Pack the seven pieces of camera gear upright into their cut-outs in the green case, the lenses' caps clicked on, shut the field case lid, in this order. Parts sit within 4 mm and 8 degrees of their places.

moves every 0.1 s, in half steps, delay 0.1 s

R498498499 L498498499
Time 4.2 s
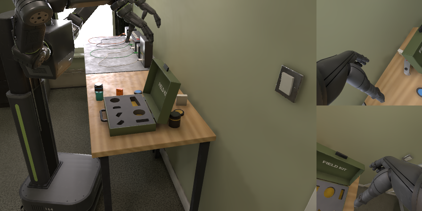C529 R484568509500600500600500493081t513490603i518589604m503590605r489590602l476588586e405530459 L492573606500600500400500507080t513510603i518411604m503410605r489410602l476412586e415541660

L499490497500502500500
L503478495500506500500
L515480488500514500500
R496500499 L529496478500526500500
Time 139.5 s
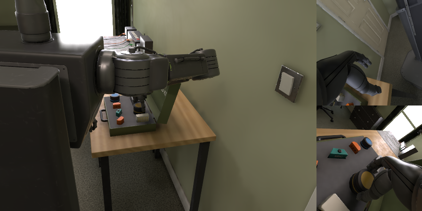C529 R485649518503600504452498588063t512501604i520577605m505577605r492534553l482534548e541569448 L437634450505600503413503550058t513496605i520425605m505425606r491466556l482467550e343580463

R499468494t500507500i500495500m500494500r500500502l501499502
R499474494t500512500i500489500m500489500
Rt500513500i500488500m500488500
Rt500502500i500499500m500499500
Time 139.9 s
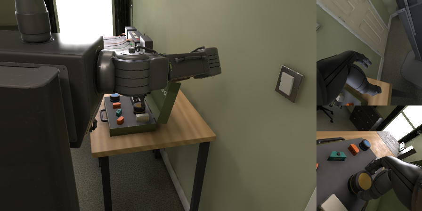C529 R485645517503600504452498588052t513507604i520572605m505571605r492534555l482533550e542567448 L437634450505600503413503550058t513496605i520425605m505425606r491466556l482467550e343580463

Rt500507499i499498499m500497499r500500499l500500499
Rt500502500i500496500m500497500r499500500l500501500
Rt500503500i500496500m500497500l500501500
Ri500499500r500500501l500500501
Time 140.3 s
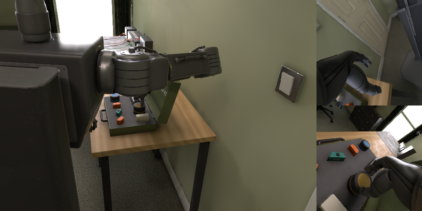C529 R485644517503600504452498588037t513515604i520566605m505565605r492534555l482533549e543567447 L437634450505600503413503550058t513496605i520425605m505425606r491466556l482467550e343580463

Rt500502500i500499500m500499500
Rt501508499i500496499m500496499r500500498l500500499
R498502499t500502500i500499500m500499500r500500499l500500499
R498508499t500497500l501500500
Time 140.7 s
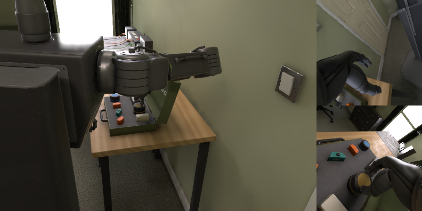C529 R485644517503600504452498588029t513520604i520562605m505562605r492534555l482533550e543567447 L437634450505600503413503550058t513496605i520425605m505425606r491466556l482467550e343580463

R498514499r500500501l500500501
R499516497
R502522497t500497501
R502526497
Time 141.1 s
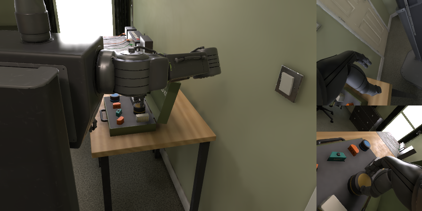C529 R484645517502600504452497588032t512518604i520562605m505563605r492534555l482533550e542568448 L437634450505600503413503550058t513496605i520425605m505425606r491466556l482467550e343580463

R502528497t501496501
R503528499
Rt502495501
R504528498t502494502i501501501
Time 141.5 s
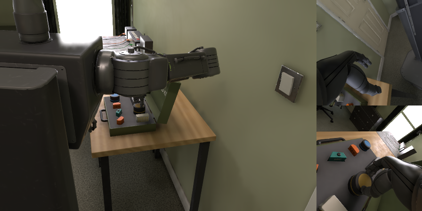C529 R484645517502600504452498588032t511518603i520562605m505563605r492534555l482533550e542568448 L437634449505600503413503550058t513496605i520425605m505425606r491466556l482467550e343580463

Ri501502501
hold
Rt503494502
Rt503493502i501503501
R504530498
Rt503492502
R504528498
R505522496t504491501i501504500
R505512496
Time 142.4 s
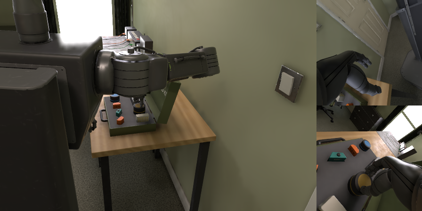C529 R484645517503600504452498588032t512518605i520562606m505563605r492534555l482533550e541568449 L437634449505600503413503550058t513496605i520425605m505425606r491466556l482467550e343580463

R505504496t504490501
R504498498t504488501i500506500m500502500e504496498
R502498497t503483500i500508500m500509501e504494498
Rt502477498i499511500m500514500
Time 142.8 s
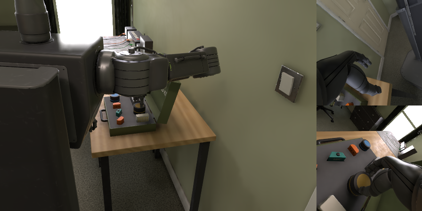C529 R485645518503600503452498588041t515512605i520567606m505564605r492534555l482533550e542567448 L437634450505600503413503550058t513496605i520425605m505425606r491466556l482467550e343580463

R501496496t499486498i499510500m500513500
Rt497498500m500507500
Rt497505501
R498500499
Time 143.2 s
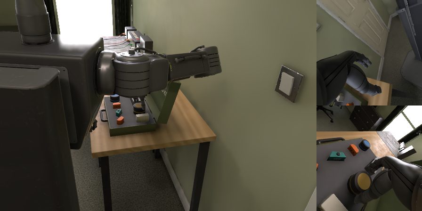C529 R485645517503600504452498588069t514496604i520578606m505578605r492534555l482533550e542567448 L437634450505600503413503550058t513496605i520425605m505425606r491466556l482467550e343580463

R498508499t499503500
R499514497
R499516497
R499512497
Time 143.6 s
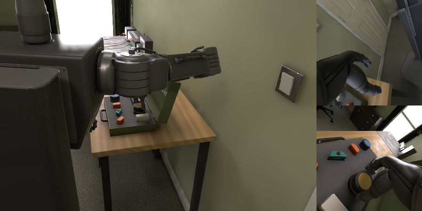C529 R485646517503600504452498588065t512500605i520578606m505578606r492534555l482533550e542567448 L437634450505600503413503550058t513496605i520425605m505425606r491466556l482467550e343580463

R499508497
hold
hold
Rt500502500i500499500m500498500
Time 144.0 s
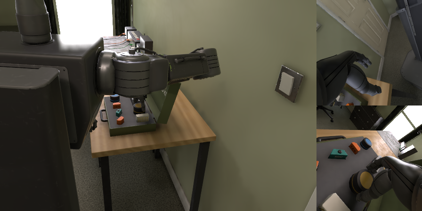C529 R485648517503600504452498588065t512500605i520578606m505578606r492534555l482533550e542568448 L437634450505600503413503550058t513496605i520425605m505425606r491466556l482467550e343580463

Rt500504500i500496500m500495500
Rt500504500
Rt500504500i500496500m500495500
Rt500504500i500496500m500495500
Rt500504500m500500499
Rt500499500i500501500m500501500
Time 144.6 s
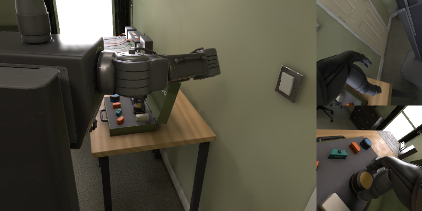C529 R485648517503600504452498588055t513506605i520573606m505573605r492534555l482533550e542568448 L437634450505600503413503550058t513496605i520425605m505425606r491466556l482467550e343580463

Rt500505500i500499500m500497499l501500499
Rt501511500i500495500m500493500r500500498l501500498
Rt501516499i500492500m500491499
R498498499r500500497l500500498
R498496499t501515499i499492500m500491499l500500498
Rr500500498
R499494497r500500498l501500498
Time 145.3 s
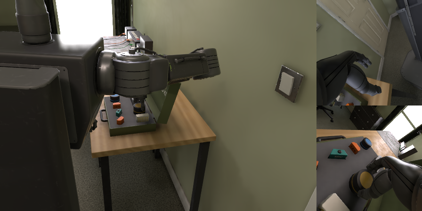C529 R485648517502600504452498588052t513507605i520572606m505571605r492534552l482533547e542568448 L437634450505600503413503550058t513496605i520425605m505425606r491466556l482467550e343580463

R499494497r500500498
R499494497
Rt500515498r500500498l500500498
hold
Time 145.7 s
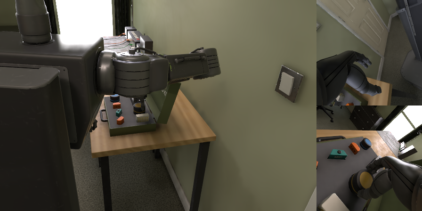C529 R485647517502600504452498588052t513507605i520572606m505571606r492533550l483533545e542568448 L437634450505600503413503550058t513496605i520425605m505425606r491466556l482467550e343580463

hold
R497498498
Rt500512500i499495500m500494499r500501499l500501499
R497498498501500498500t500504500i500498500m500498500r500501500l500501500
R498498496t500499500i500501500m500501500r500500501l500500501
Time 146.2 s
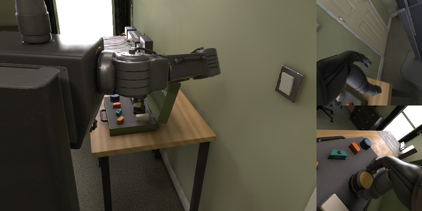C529 R485647517503600504452498588053t513506605i520572606m505571606r492534548l482534544e542568448 L437634450505600503413503550058t513496605i520425605m505425606r491466556l482467550e343580463

Rt500499500m500501500r500499501l500499501
Rt500499500i500502500m500502500
Rt500498500i500503500m500502500
Rt500495500i500506500m500506500r500500501
Rt500495500r500500503l500500501
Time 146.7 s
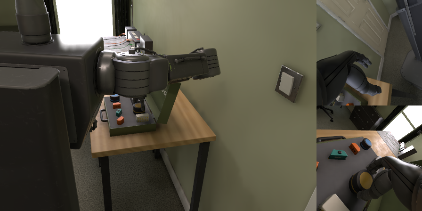C529 R485647517503600505452498588058t513504605i520575606m505574606r492533550l482533545e542568448 L437634450505600503413503550058t513496605i520425605m505425606r491466556l482467550e343580463

R498500499i500502500
Rl500500503
Rr500500502l500500503
R499498497
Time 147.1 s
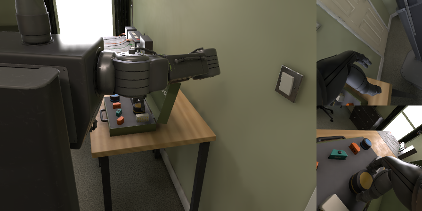C529 R485647517503600504452498588067t513499605i520579606m505579606r492533552l482533547e542569448 L437634450505600503413503550058t513496605i520425605m505425606r491466556l482467550e343580463

R499492497r500501503l501499502
R499478497l501500502
R501458498
R509428504501502498500
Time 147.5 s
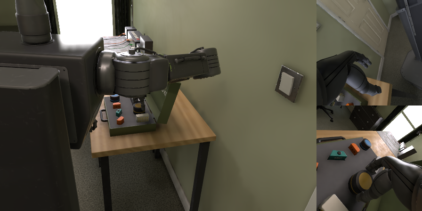C529 R485646517503600505452498588067t513499605i520579606m505579606r492534555l482533550e542568448 L437634450505600503413503550058t513496605i520425605m505425606r491466556l482467550e343580463

R518402509503506495500
R525380517504508491500e517436489
R530370520505510489500e513432487
R533366522505510489500e507430490
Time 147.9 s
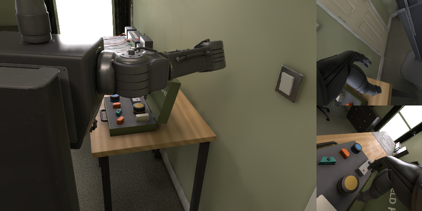C529 R488630519506600506455497589067t513499605i520579606m505579606r492534556l483533550e545561446 L437634450505600503413503550058t513496605i520425605m505425606r491466556l482467550e343580463

R537368524505510489500
R537372524503510488500
R535380523503508488500
R530404520502508489500
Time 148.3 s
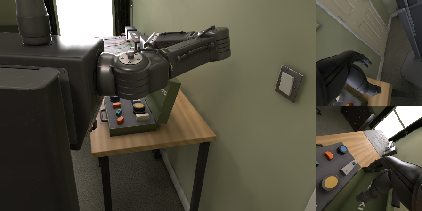C529 R494609524513599508460498592067t513499605i520579606m505579606r492534556l483533550e546550443 L437634450505600503413503550058t513496605i520425605m505425606r491466556l482467550e343580463

R524432514503506492500
R515462510
R507482504
hold
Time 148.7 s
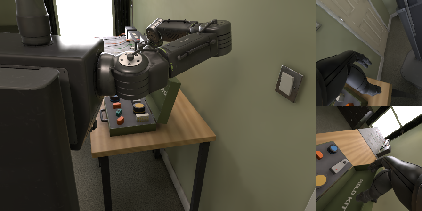C529 R499598526517598509462498593067t513499605i520579606m505579606r492534556l483533550e546545442 L437634450505600503413503550058t513496605i520425605m505425606r491466556l482467550e343580463

R499498497
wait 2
Ri500501500m500499499
Rt500498500i498503500m499487497
Rt500494500i496507499m499470485
Rt500492499i494508498m500464470
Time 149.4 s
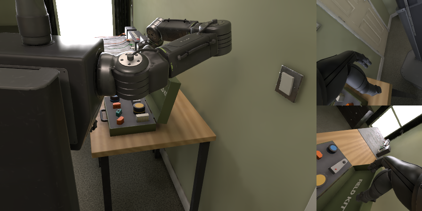C529 R499597526518598509463498593066t513499605i520580606m505575605r492534556l483533550e546545442 L437634450505600503413503550058t513496605i520425605m505425606r491466556l482467550e343580463

Rt500493498i495506498m501473466
Rt500496499m501488476
hold
Rm500499495
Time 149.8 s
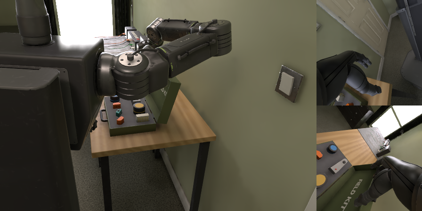C529 R499597526518598509463498593060t513490603i513588604m505537569r492534556l483533550e546545442 L437634450505600503413503550058t513496605i520425605m505425606r491466556l482467550e343580463

Rm500500496
hold
R500492500t500505501i499491501
R503482502501502498500t500510501
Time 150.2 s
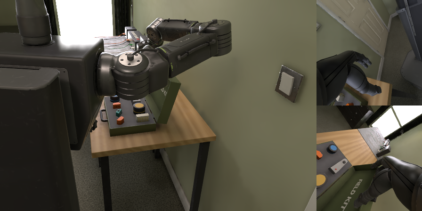C529 R499597526518598509463498593060t513490603i513588604m505536563r492534556l483533550e546545442 L437634450505600503413503550058t513496605i520425605m505425606r491466556l482467550e343580463

R517474511503506492500t500506502i500489502r500500499
R536474526504510486500t500502500i500498501r499500500e489482509
R551484539506514480500t500503499
R561500545507516478500
